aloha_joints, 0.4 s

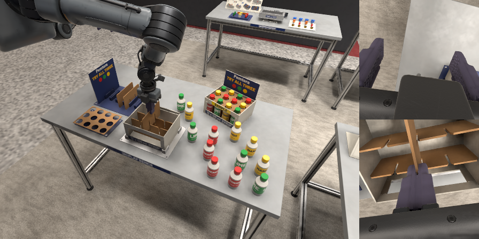R joints 78 66 -124 119 -52 -24 -60, 292 -335 166, 0 0 -100, 28 -96 0, 2. L joints 33 2 28 79 -37 -109 28, 576 392 285, 7 0 -100, 32 -95 2, 94. Torso joints 651. Base. Camera -197 -935 826, 55 48 -68, 66 -75 1
[0.570, 0.040, 0.483, 1.377, -0.639, -1.908, 0.494, 1.00, 1.365, 1.159, -2.156, 2.081, -0.901, -0.425, -1.054, 0.02, 0.651, 0.000, 0.000, 0.000]

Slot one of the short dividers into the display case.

[0.570, 0.039, 0.483, 1.377, -0.639, -1.908, 0.494, 1.00, 1.317, 1.129, -2.161, 2.029, -0.845, -0.432, -1.083, 0.00, 0.651, 0.000, 0.000, 0.000]
